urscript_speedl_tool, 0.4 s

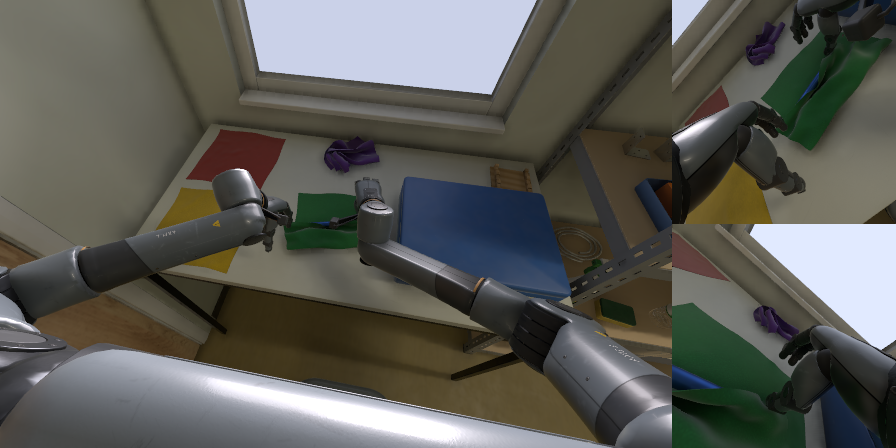R 72 647 508, 1 94 34, 4 -34 94, 58, tips 17 10 124, 27 84 125, 6 84 125, -16 84 121. L -149 614 384, -7 97 -24, -29 -25 -92, 76, tips 17 -1 124, 28 -93 125, 6 -93 124, -17 -93 121. Base. Head 10 56. Camera 1477, 0 83 56, 100 0 0

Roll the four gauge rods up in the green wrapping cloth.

speedl(in_tool([-0.021, 0.005, 0.002, 0.00, 0.00, 0.00]), a=5) # right
rq_move(99) # right
set_thumb([-0.001, -0.002, 0.000]) # right
set_index([0.000, 0.000, 0.000]) # right
set_middle([0.000, 0.000, 0.000]) # right
set_ring([0.000, 0.000, 0.000]) # right
speedl(in_tool([0.000, 0.000, 0.000, 0.00, 0.00, 0.00]), a=5) # left
rq_move(54) # left
set_thumb([0.000, 0.000, 0.000]) # left
set_index([0.000, 0.000, 0.000]) # left
set_middle([0.000, 0.000, 0.000]) # left
set_ring([0.000, 0.000, 0.000]) # left
set_base([0.000, 0.000, 0.000])
set_head([0.00, 0.00])
